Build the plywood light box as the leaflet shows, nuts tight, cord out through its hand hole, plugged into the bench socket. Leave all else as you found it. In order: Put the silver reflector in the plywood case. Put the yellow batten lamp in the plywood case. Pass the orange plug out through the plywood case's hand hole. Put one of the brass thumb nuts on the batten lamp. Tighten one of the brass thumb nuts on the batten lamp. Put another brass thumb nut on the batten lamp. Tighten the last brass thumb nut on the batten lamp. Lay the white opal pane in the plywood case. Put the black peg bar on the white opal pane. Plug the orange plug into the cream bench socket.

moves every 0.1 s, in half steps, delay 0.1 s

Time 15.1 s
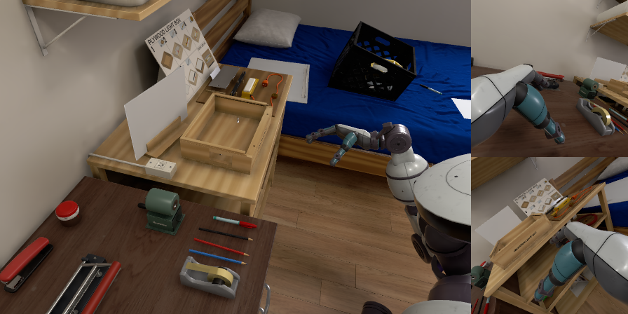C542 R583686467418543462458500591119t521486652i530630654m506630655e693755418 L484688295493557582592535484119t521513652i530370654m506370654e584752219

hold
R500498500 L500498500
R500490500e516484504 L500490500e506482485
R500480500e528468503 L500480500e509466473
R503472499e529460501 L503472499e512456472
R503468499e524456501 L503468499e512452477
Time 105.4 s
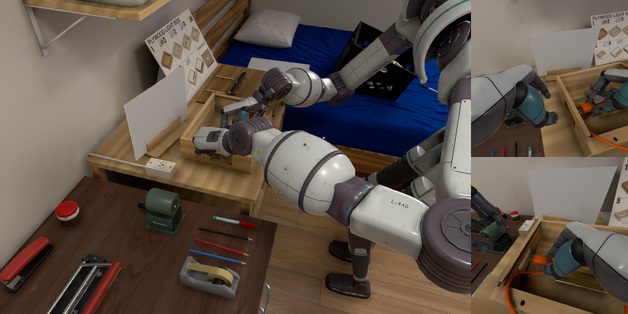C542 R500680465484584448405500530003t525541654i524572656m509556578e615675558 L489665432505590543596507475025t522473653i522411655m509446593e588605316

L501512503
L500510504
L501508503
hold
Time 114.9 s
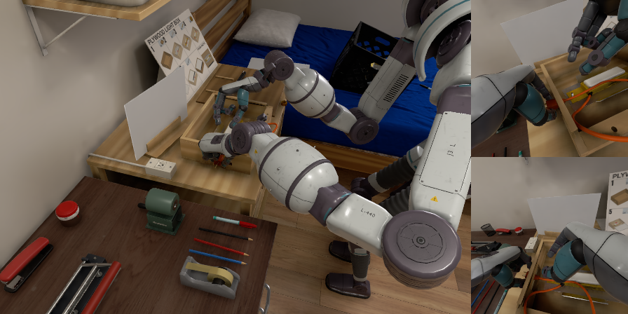C542 R497658464477576439406500535014t522534653i523582655m509554593e627684498 L491681442504596529594506466010t522465653i524425655m509444578e584623325

R525480565492498503500e505518595 L491494461503496499500
R536486588488498505500e516522652 L490492454503496499500
R540496597487496504500e537518647 L492492455501496498500t503478494
R544502599485496503500e551514607 L491494452500496500500
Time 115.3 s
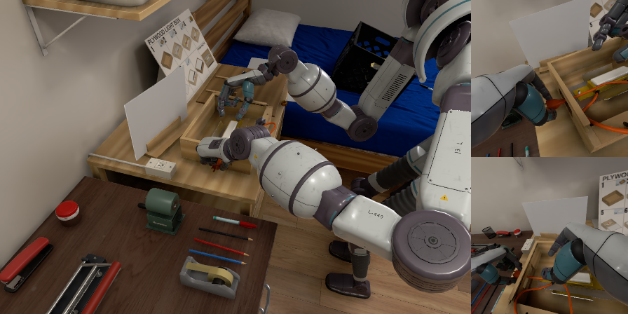C542 R503655478476572435406500535021t522529653i522587655m509554593e632688523 L489680433504595530595506468010t521465653i524425655m509444578e587616320

R545502597484496505500 L489492452502496501500
R545504597484496505500 L492494451503496499500
R544502599485496503500 L492494451503496499500
R544504599485496503500 L493494452501496498500
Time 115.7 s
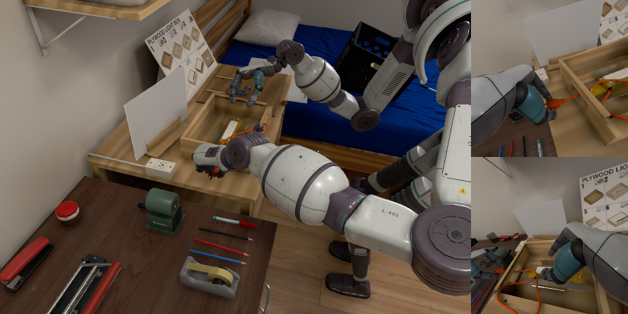C542 R512655499475564427405500532022t522529653i522587655m509554593e645690538 L487678423503595532596506472010t522465653i524425655m509444578e589607316

R544502599484496505500 L495494453501498498500
R544504594487496504500 L497494449503500499500
R546506591487498504500e570490574 L499496445505500498500
R551512585484502505500e587488572 L500496444506500496500
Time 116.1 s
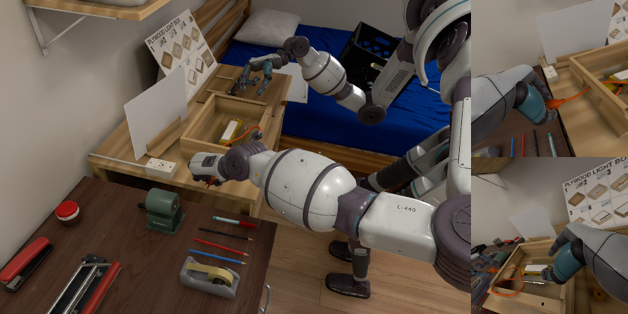C542 R522655519475555420405500530022t522529653i522587655m509554593e659689551 L486677412503594533596506473010t522465653i524425655m509444578e592595312

R558520579483508507500e603492535 L500494444505500498500
R567528570479516510500e616500483 L502494443505500498500
R575534561478522511500e628502448 L501494440505500498500
R581542553478524511500e629498429 L503496441506500496500
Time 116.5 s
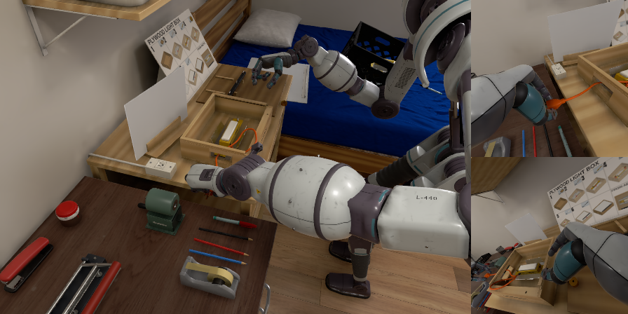C542 R535659535465542416407499538022t522529653i522587655m509554593e683688551 L486676400504593537596506474010t522465653i524425655m509444578e593581309

R582542551478526511500e627488428 L501494442505500498500
R582544551478526511500e634470458 L502496443505500498500
R582544551478526511500e626462464 L502496443505500498500
R580546550478526511500e617458465 L501492442505500498500
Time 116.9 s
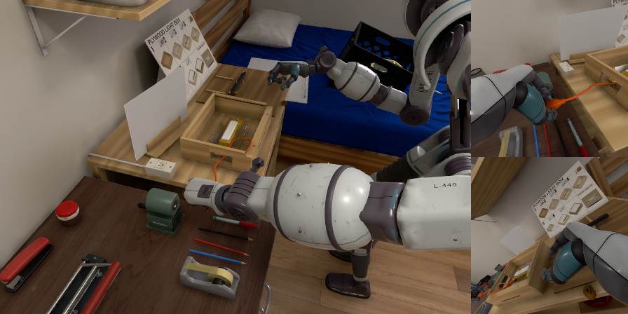C542 R551666547447526419416498554022t522529653i522587655m509554593e710683541 L487675388505591541596506474010t522465653i524425655m509444578e594569309

R575546543479526510500e601458464 L501494440506500496500
R554542526485530508500e577466454 L503496441506502496500
R532534507492534507500e554476442 L502496443505502498500
R518532496495536506500e540480440 L501496442505500498500
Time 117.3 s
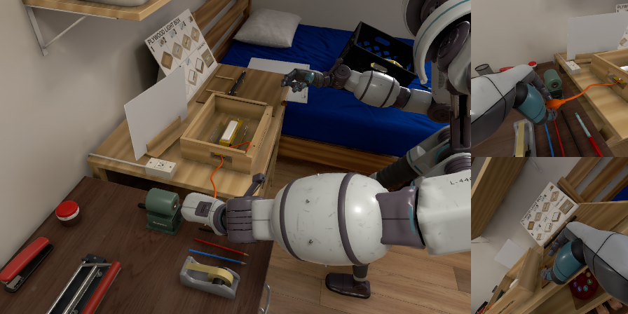C542 R564674555430512430429500571022t522529653i522587655m509554593e728675531 L487673376507589545596506474010t522465653i524425655m509444578e597565308

R514530491497536505500e531482439 L501494440505500498500
R510530489498536504500e522486439 L503494441505500498500
R508530488498536504500e519488454 L504496444505500498500
R505526489497534505500e523486503 L502496447505500498500
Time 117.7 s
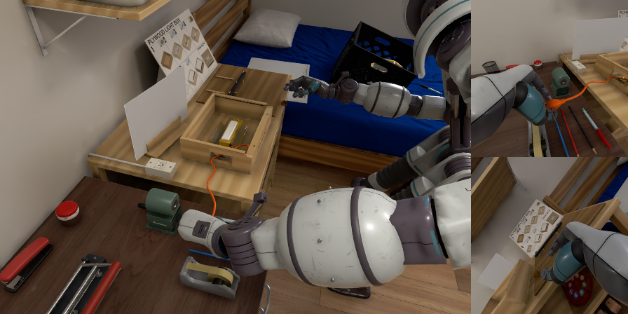C542 R566680555413508451450499587022t522529653i522587655m509554593e734672520 L488672363507587549597506475010t522465653i524425655m509444578e599564307

R505526489498530504500e523484539 L502496452504500497500
R505526491498528504500e511490531 L502496456504500497500
R505526491496528503500e499500502 L502496456505500498500
R505524489496528503500e493506483 L502500456505502498500
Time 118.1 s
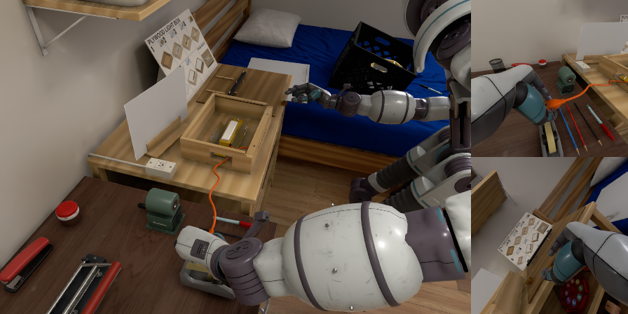C542 R567686555404505471471500596022t522529653i522587655m509554593e737670526 L488671353508585551597506475010t522465653i524425655m509444578e602566306

R502514492499520502500 L501500467
hold
R498502499 L500500500
hold
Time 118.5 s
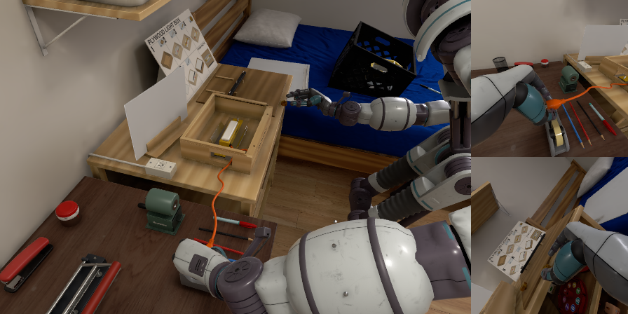C542 R568688554402504483483500598022t522529653i522587655m509554593e735671522 L488671348509584553596506474010t522465653i524425655m509444578e603568306

hold
hold
hold
hold
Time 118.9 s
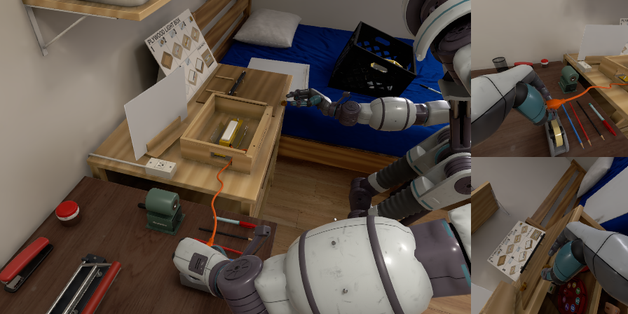C542 R568688554402504482482500598022t522529653i522587655m509554593e736671523 L488671348509584553597506474010t522465653i524425655m509444578e603568306

L500500500
hold
hold
hold
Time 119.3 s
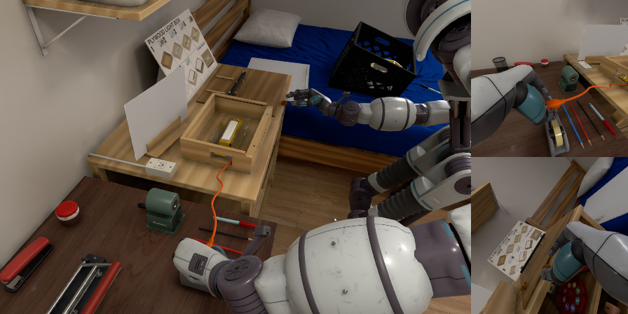C542 R568688554402504482482500598022t522529653i522587655m509554593e736671522 L488671348509584553597506474010t522465653i524425655m509444578e603568306

hold
R491502495498500499500t500502500i500498500e494504504
R484504492496500498500e487510504
R478504491496500498500e482512504
R480506492496500498500e483512507
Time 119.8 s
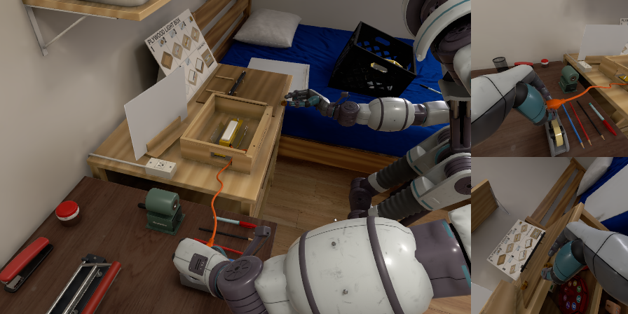C542 R565689553402504482482502598019t522530653i522586655m509554593e733672523 L488671348509584553597506474010t522465653i524425655m509444578e603568306

R483506494496500498500e486508515
R487508495e488506523
R487506498e490506529
R491508500e490504529
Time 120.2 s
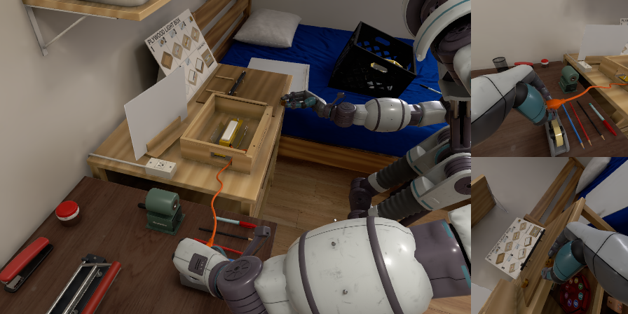C542 R562690552402505482482504598019t522530653i522585655m509554593e730674528 L488671348509584553597506474010t522465653i524425655m509444578e603568306

R494506499e493502519
Ri500501500e496502507
R498502499500500500500
L498500499
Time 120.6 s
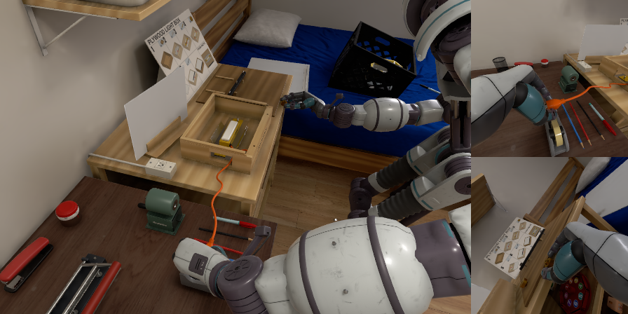C542 R561691552402505483483504598018t522530653i523584655m509554593e730674530 L488671348509584553597506474010t522465653i524425655m509444578e603568306

hold
Ri499502500
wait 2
R497502501i499503500
R497506501t500502500i499500500
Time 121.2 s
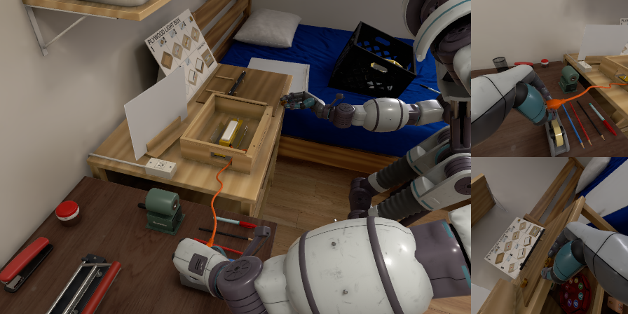C542 R561691552402505483483504598018t522530653i523584654m509554593e730674530 L488671348509584553597506474010t522465653i524425655m509444578e603568306

Rt500506500i501496500
Rt500509500i501493501
Rt500511500i501490501
Rt500504499i500497499m500500499
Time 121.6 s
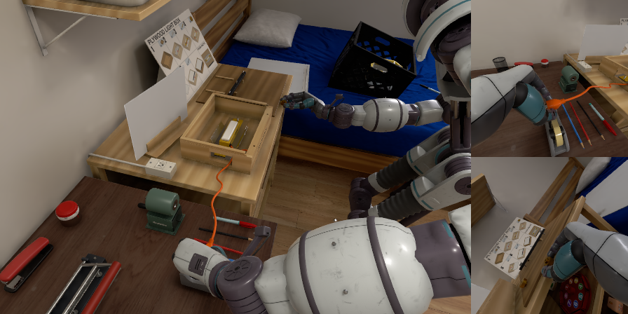C542 R561691552402505483483503598011t522535654i524580656m509554593e730674530 L488671348509584553597506474010t522465653i524425655m509444578e603568306

Rt499508497i500495497m500500496
Rt500511496i501491496
R500502500m500500496
Rt500512497i501490498m500500496
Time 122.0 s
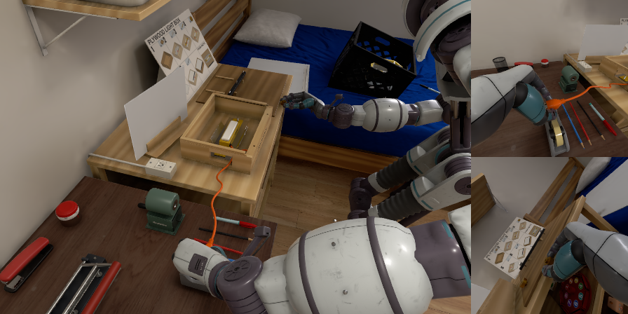C542 R561691552402505482483503598009t522537653i524580654m509554589e729675530 L488671348509584553597506474010t522465653i524425655m509444578e603568306

Rt500511497m500500496
Rm500500496
hold
R497496501m500500496
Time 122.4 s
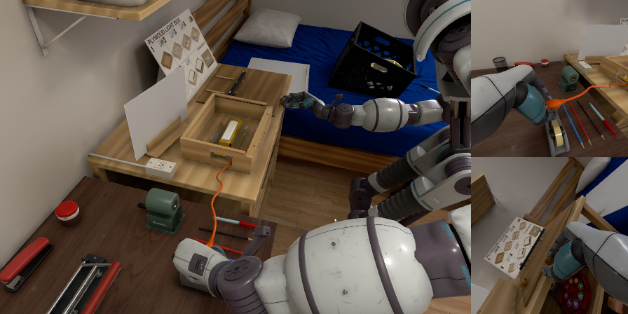C542 R561691552402505482483503598009t522537653i524579655m509554584e730675530 L488671348509584553597506474010t522465653i524425655m509444578e603568306

R497488501
R495484502t500509498i501491498m500500496
R492484503t501505499i501495499m500501497
R483482507503496495500t501504499i501497499
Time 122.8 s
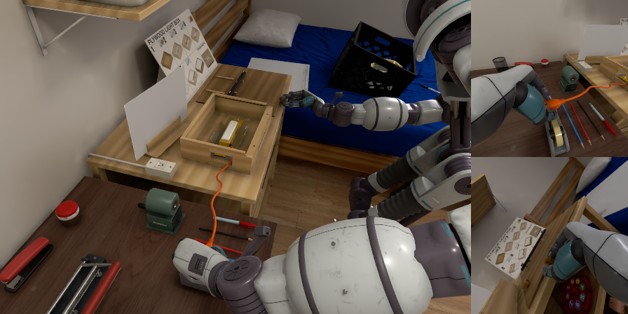C542 R560689552402505482483504598010t521537653i523579655m509554581e729675530 L488671348509584553597506474010t522465653i524425655m509444578e603568306

R475480514505490489500m500501500
R469480518506488488500t501506499i501495499m500500501
R466482518506486488500t501507499 Lt502477493
R465480516507486486500t501508498i501493498
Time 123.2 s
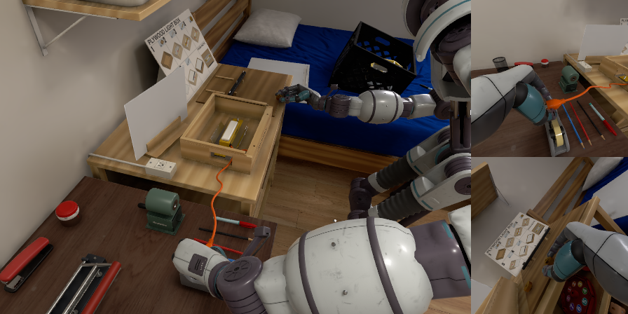C542 R554685555404514475475501597011t522537653i524580655m509555580e725675547 L488671348509584553596506474010t522465653i524425655m509444578e603568306

R469482513507488486500t501509498i501491498m500501499
R480490508505492491500t501510497i501490497
R494496504t501509498i500492498
Rt501507498i500493498m500500499
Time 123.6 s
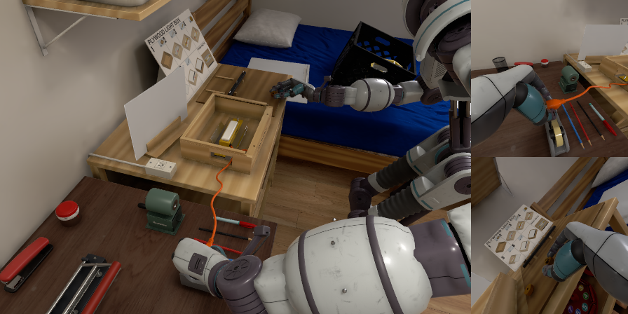C542 R549683557407521470469500595010t522537653i523579654m509556579e720672564 L488671348509584553596505474010t522465653i524425655m509444578e602568306

Rt501504499i500497499
Rm500499501
Rt501505499m500499502
hold
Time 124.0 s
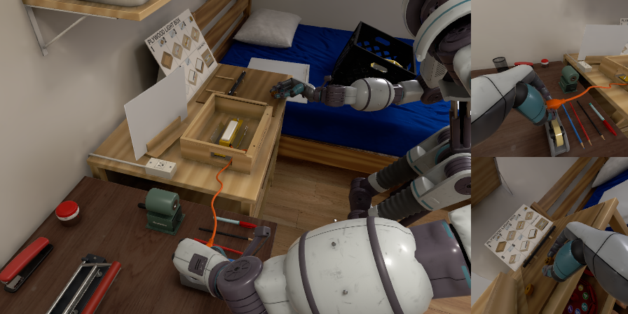C542 R549683557407521470469500595011t522536653i523580654m509555580e720672564 L488671348509584553597506474010t522465653i524425655m509444578e603568306

hold
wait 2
R492494503522498496500
R487488504547494492500
R483486507556492493500e477488549
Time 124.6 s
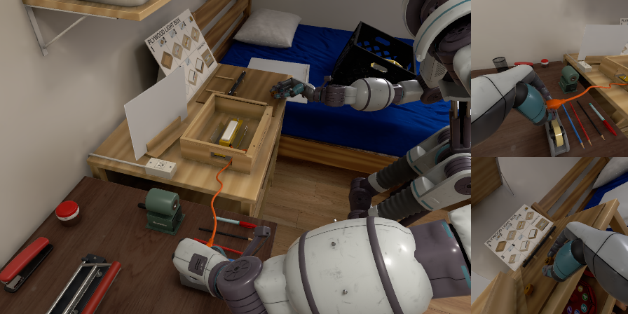C542 R548682557408526471468490594011t522537653i523580654m509555581e718671569 L488671348509584553597506474010t522465653i524425655m509444578e603568306

R483488507556492493500e477488544
R483488503556492493500i501495499m500500501
R485488503556492493500i501496499
R485490503556492493500
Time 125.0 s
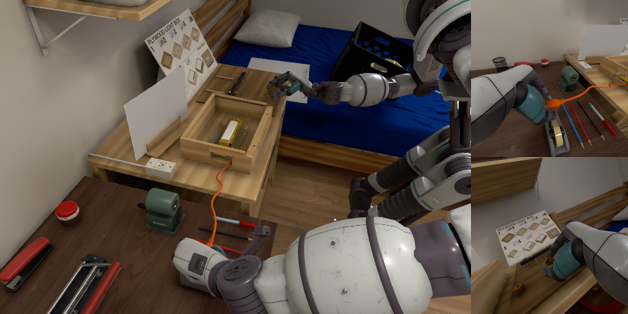C542 R545680558411542481461455580011t522536653i523580654m509555581e713668579 L488671348509584553597506474010t522465653i524425655m509444578e602568306

R484488505556492493500
R484490505555492490500
R485490503555492490500
R483490503556492493500
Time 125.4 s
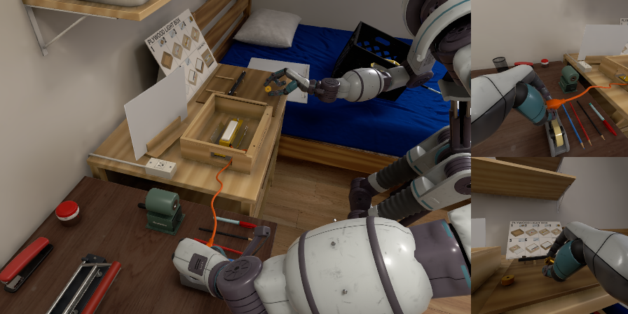C542 R542679560415552494454432557011t522536653i524580654m509555581e708664588 L488671348509584553596506474010t522465653i524425655m509444578e602568306

R483490503556492493500
R485494503554492492500t501506499
R487496504554490492500
R489500503553486493500t501505499
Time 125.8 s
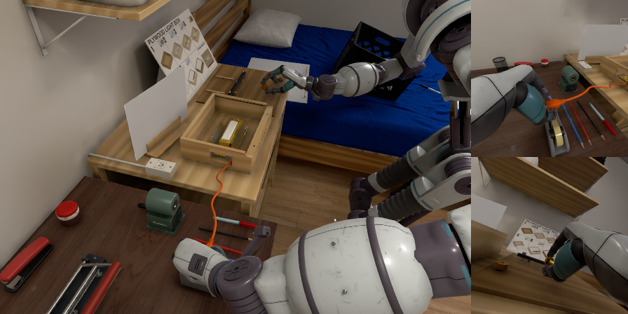C542 R539678562418556514447417518010t522537653i524580654m509555581e700658600 L488671348509584553596506474010t522465653i524425655m509444578e602568306

R492500503552482495500t501506498i500495499m500500499
R492504503552478495500t501507498i501494499m500501498
R492506503552478495500t501508498i501492499
R493506505552478495500t500509498i501491498
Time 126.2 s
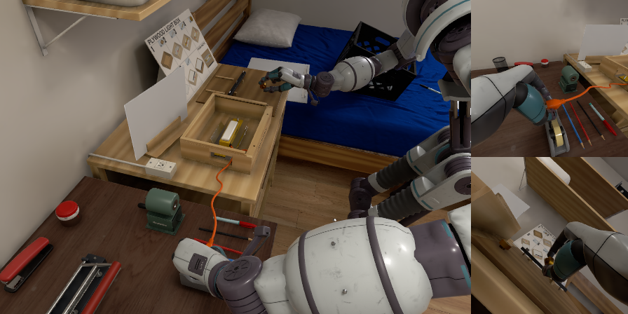C542 R537678563418551525444420478010t522537653i524580654m509555580e696650610 L488671348509584553596506474010t522465653i524425655m509444578e603568306

R493506505552478495500t501511498i501490498m500500499
R493506505550478494500t501511497
R493508505551480492500t501512497
R495508506553480493500i502490497
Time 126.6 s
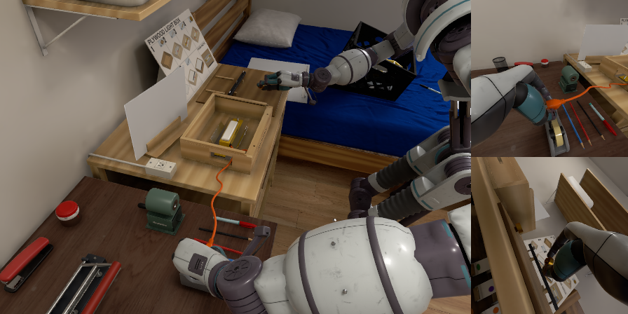C542 R535679564415543531447439441010t522537653i523579655m509556579e691641618 L488671348509584553596506474010t522465653i524425655m509444578e603568306

R495508504550478494500
R498512504546480494500
R499512502541484494500
R500514500539484495500
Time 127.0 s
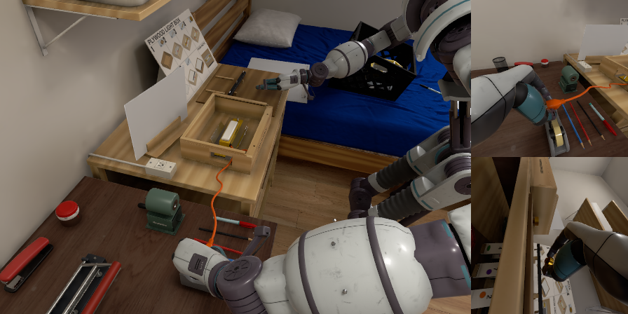C542 R534681565412535533456467416010t522537653i524579654m509556579e687633624 L488671348509584553596506474010t522465653i524425655m509444578e602568306

R500514500536484496500 Lt503477493i503521492
R500514500536486496500
R500512500534486495500
R500508500522490496500
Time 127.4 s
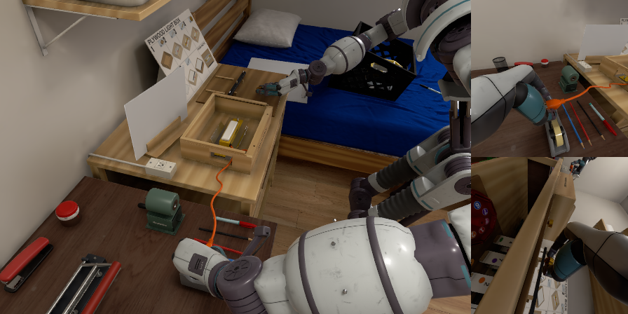C542 R534684565409528532465493407010t522537653i524579654m509556579e681626629 L488671348509584553597506474010t522465653i524425655m509444578e603568306

hold
Rt501510498i501492498
Rt500506499i500495499
Rt500505499i500496499m500500501
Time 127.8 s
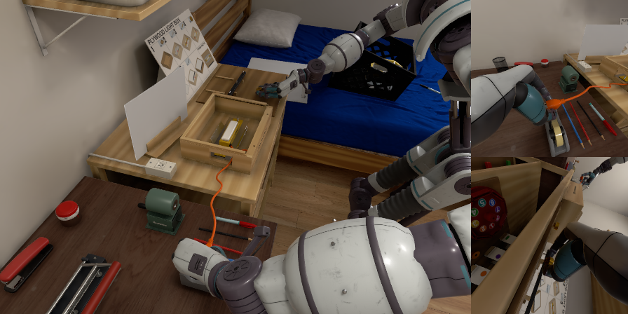C542 R534685565409527531468500405010t522537653i524579654m509556579e680624630 L488671348509584553597506474010t522465653i524425655m509444578e603568306

hold
Rm500500502
hold
hold
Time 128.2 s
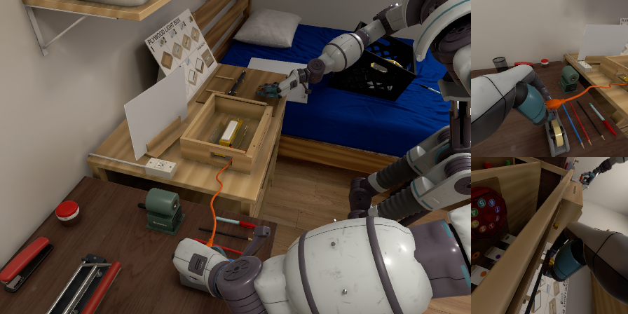C542 R534685565409527531468500405011t522537653i523580654m509556581e680624630 L488671348509584553597506474010t522465653i524425655m509444578e603568306

R497500501
hold
R505504498501500503500
R513508496502500505500
R521514495503500508500e530528482
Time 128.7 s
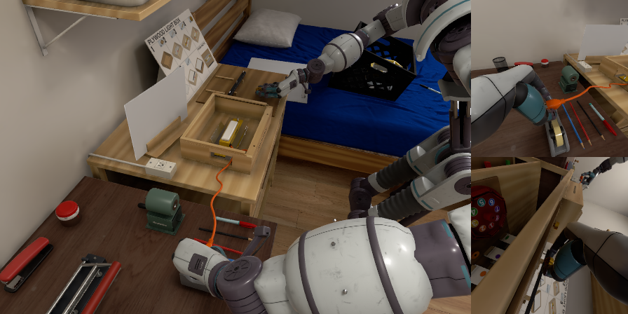C542 R535685565409526531468500405011t522537653i523580654m509556581e682626629 L488671348509584553597506474010t522465653i524425655m509444578e602568306

R521514495503502511500e533530479
R521514495503502508500e528524481
R516510495503500508500e521516486
R515512497e515510492
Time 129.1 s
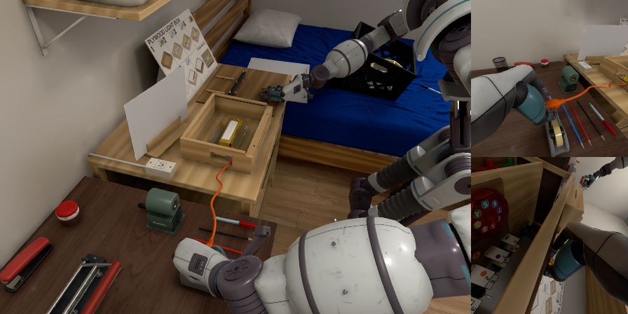C542 R539687564407520532468500405011t522537653i523580654m509556581e688631625 L488671348509584553597506474010t522465653i524425655m509444578e602568306

R511510497t500505499i500496499m500499501
R505504498t500502500i500498500m500500501
Rt501500500i501500500m500501500
Rt501499500i500501500m500501499
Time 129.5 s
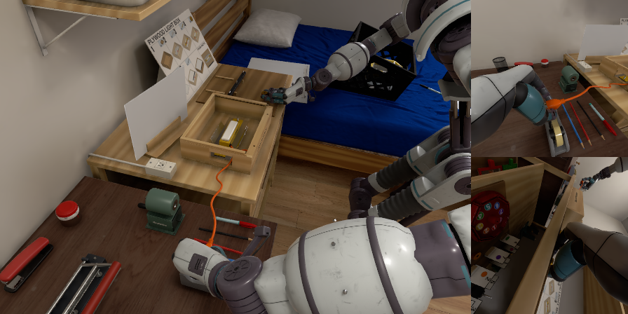C542 R540689563407518532468500405011t521536654i523580655m509555582e689631625 L488671348509584553597506474010t522465653i524425655m509444578e603568306

R502502501
Rt501499500i500501500
Rt501498500i500502500
Rt501492500i500506500m500499502
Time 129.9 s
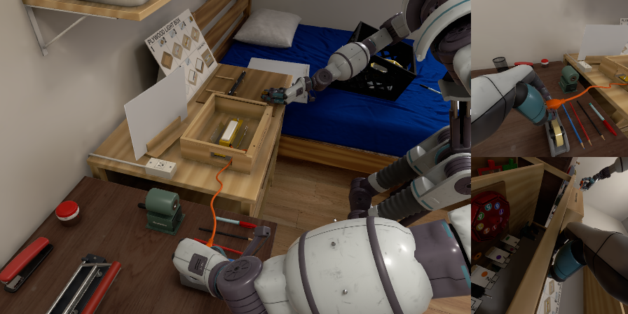C542 R541689563407518532468500405013t522535653i523582655m509556581e689631625 L488671348509584553597506474010t522465653i524425655m509444578e602568306

Rt501489500i499510500m500499506
Rt500489500i498511500m500499509
Rt500492500i498509500m499499508
Rt500495499m499500506
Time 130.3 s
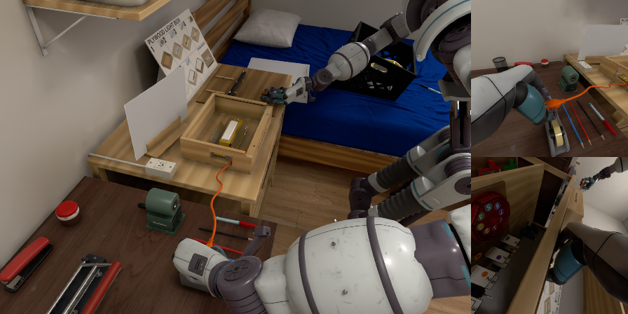C542 R541689563407518532468500405028t521525653i522592655m509555588e689631625 L488671348509584553597506474010t522465653i524425655m509444578e603568306

Rt501498500i500502500m500500504
Rt501503500i501496500e493494505
Rt501504500m500500501e482482513
R498500499i501495500e476476517
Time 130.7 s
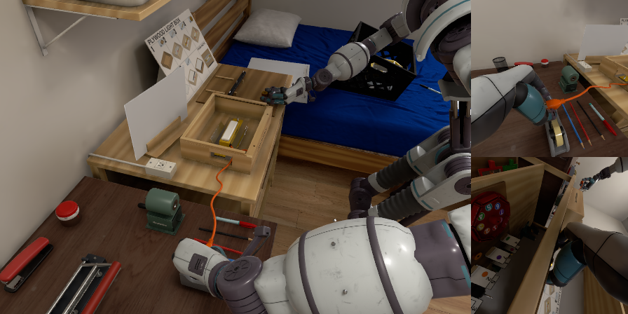C542 R541689563407518532468500405030t521523653i522594655m509554593e687629626 L488671348509584553597506474010t522465653i524425655m509444578e603568306

Rt501503500i500497500e473476518
Rt501507499i501494499m500500497e474476516
Rt501512498i501490498m500499496e477476515
Rt501512498i501489498e475478514
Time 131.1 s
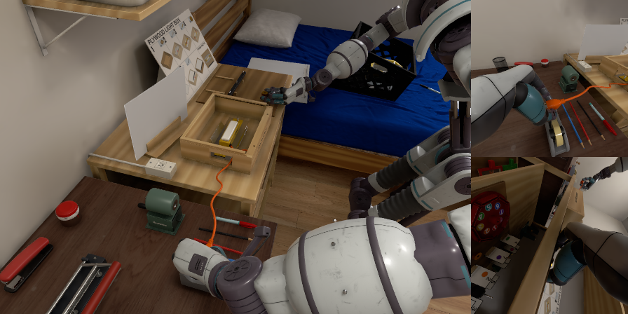C542 R541689563407518532467500405022t521528653i522588654m509554591e682624630 L488671348509584553596506474010t522465653i524425655m509444578e603568306

Rt501507499m500500496e476480512
R500500500t501500500i500498500m500500496e478478511
Rt500496501i499503501m500500496e477478511
Rt500494502i499506502m500501497e477480511
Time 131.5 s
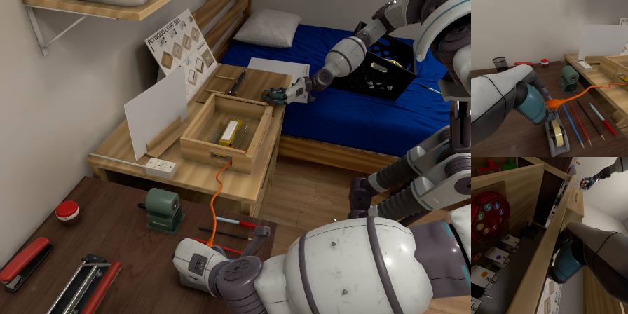C542 R541689563407518532467500405011t522536651i523582653m509554586e677620632 L488671348509584553597506474010t522465653i524425655m509444578e602568306

Rt500492501i499507501m500501501e477482511
Rt500494501m500500504e478482509
Ri500502500m500500505e478480509
Rm500500504e478482507
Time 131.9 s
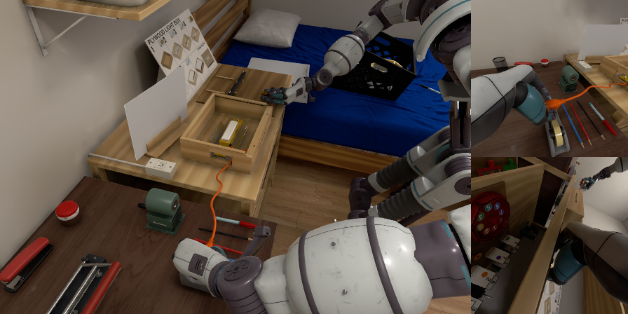C542 R541689563407518532467500405022t521528653i522588654m509554587e672616634 L488671348509584553596506474010t522465653i524425655m509444578e603568306

Rm500500503e478484507
R498500499e477482506
Re477482506
Re477482506
